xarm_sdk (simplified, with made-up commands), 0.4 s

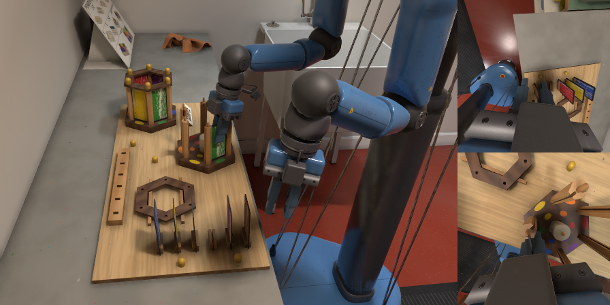R 403 -54 109, 19 11 -98, 51 -86 0, 6. L 337 358 222, 17 10 -98, 95 -26 14, 23. Base. Camera 521 883 726, -13 -81 -58, -99 13 4
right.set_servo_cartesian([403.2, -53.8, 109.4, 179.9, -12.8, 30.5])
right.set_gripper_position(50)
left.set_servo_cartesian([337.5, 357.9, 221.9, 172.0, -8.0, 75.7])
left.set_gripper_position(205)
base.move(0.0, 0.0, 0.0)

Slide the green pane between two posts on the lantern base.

right.set_servo_cartesian([403.4, -54.3, 109.3, 179.9, -12.8, 30.5])
right.set_gripper_position(204)
left.set_servo_cartesian([337.6, 357.9, 221.9, 172.0, -8.0, 75.7])
base.move(-0.1, 0.0, 0.0)
